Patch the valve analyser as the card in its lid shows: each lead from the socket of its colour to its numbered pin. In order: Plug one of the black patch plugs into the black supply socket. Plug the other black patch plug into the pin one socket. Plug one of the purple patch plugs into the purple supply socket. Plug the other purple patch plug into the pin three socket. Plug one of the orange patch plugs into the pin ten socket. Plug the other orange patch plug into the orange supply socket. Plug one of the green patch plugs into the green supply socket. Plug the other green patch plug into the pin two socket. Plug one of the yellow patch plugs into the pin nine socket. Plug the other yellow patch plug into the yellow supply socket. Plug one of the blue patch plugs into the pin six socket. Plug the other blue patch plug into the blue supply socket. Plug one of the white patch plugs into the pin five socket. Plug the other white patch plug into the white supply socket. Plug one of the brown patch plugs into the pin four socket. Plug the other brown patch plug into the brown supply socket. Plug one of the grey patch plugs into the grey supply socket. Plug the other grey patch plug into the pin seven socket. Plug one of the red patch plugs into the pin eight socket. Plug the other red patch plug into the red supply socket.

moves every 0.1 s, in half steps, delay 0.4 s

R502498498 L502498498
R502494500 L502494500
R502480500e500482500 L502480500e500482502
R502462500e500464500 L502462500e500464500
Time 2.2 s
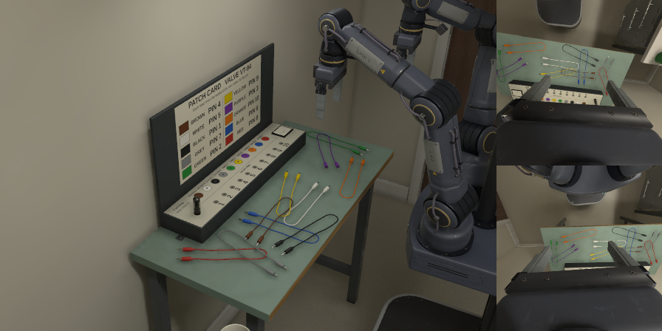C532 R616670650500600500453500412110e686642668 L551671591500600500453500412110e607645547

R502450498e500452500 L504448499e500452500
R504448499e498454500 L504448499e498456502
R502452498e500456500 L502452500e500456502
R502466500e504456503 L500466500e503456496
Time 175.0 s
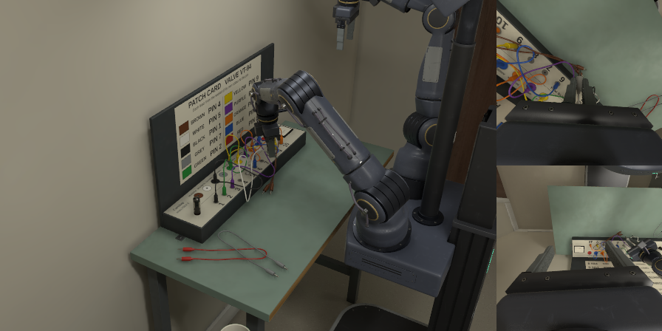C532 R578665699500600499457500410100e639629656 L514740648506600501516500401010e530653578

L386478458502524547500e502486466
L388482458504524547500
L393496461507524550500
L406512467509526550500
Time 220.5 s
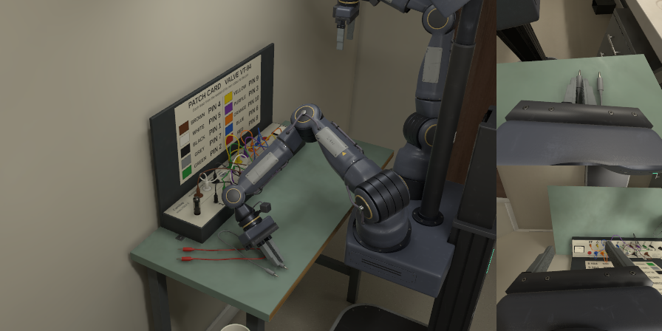C532 R578665698500600499457500410100e639629656 L520775554557564449433500426010e543696619

L475392514522500526500
L464396522525500529500
L455394527529500531500
L453394526531500534500
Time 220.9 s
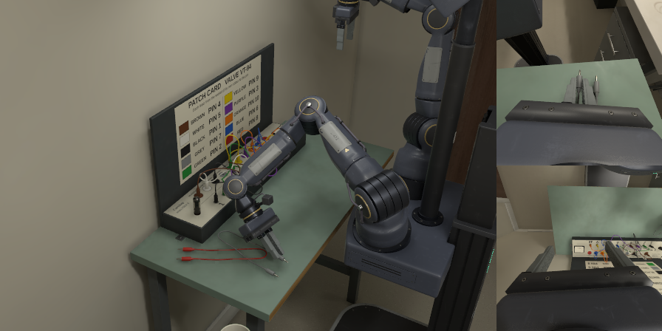C532 R578665698500600499457500410100e639629656 L519766555553570453433500426010e545689619

L457392525531500534500e549406450
L461390526531500534500e554412445
L468388523531500534500
L474386522530500536500
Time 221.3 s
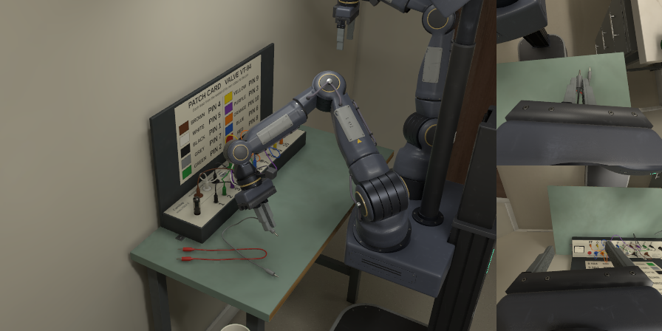C532 R578665698500600499457500410100e639629656 L512744559536587467433500426010e554668613

L482382521532500536500
L488382520532500536500
L497380516533500534500
L503380515531500534500e571466452
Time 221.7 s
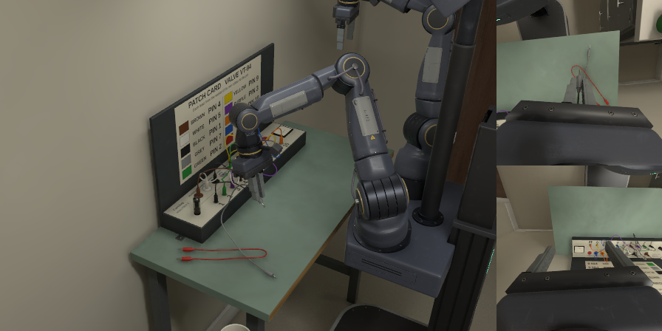C532 R578665698500600499457500410100e639629656 L504722565513598488433500426010e565650602

L506378513531500534500e573472454
L508376514532500536500e568480459
L508378514533498534500e559488464
L508386512529500531500e548492470
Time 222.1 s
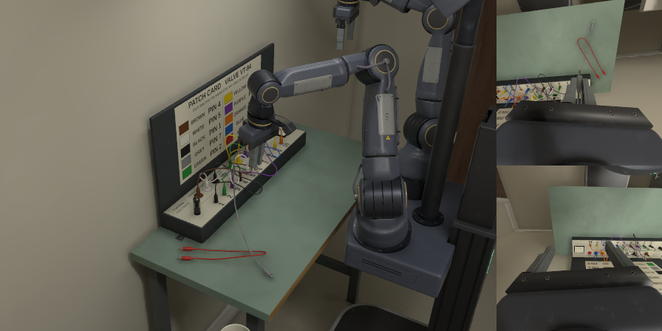C532 R578665698500600499457500410100e639629656 L502698569488599510433500426010e580639592

L507410509522500524500e534496478
L505442505513500517500e520498487
L502470502
hold
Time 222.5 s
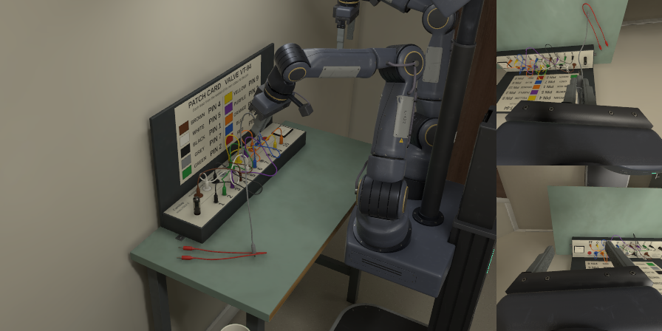C532 R578665698500600499457500410100e639629656 L503673572465588531434500425010e594635583

hold
hold
hold
hold
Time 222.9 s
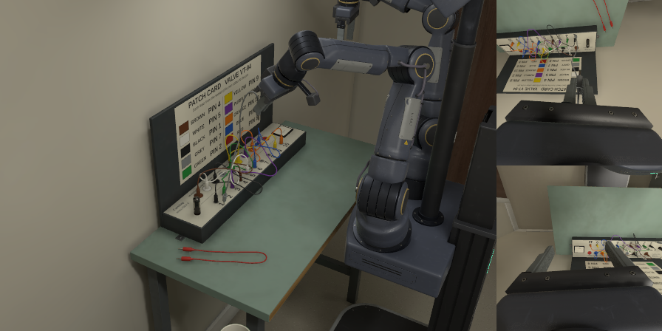C532 R578665698500600499457500410100e639629656 L504662573456582538434500425010e599634580

hold
L502500498
hold
L503500496
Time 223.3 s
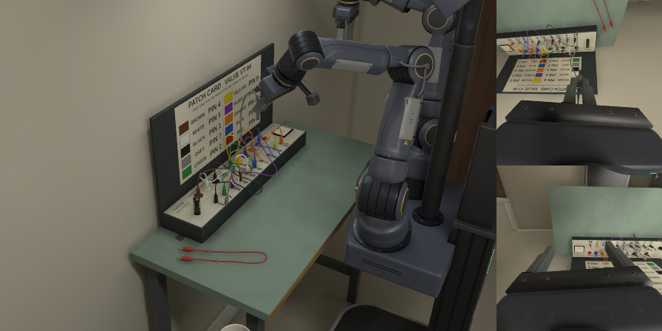C532 R578665698500600499457500410100e639629656 L504662573457582538434500425010e599634580

hold
hold
hold
hold
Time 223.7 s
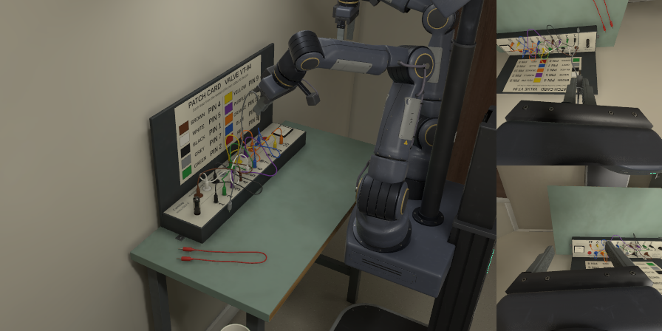C532 R578665698500600499457500410100e639629656 L504662573457582538434500425010e599634580

hold
hold
hold
hold
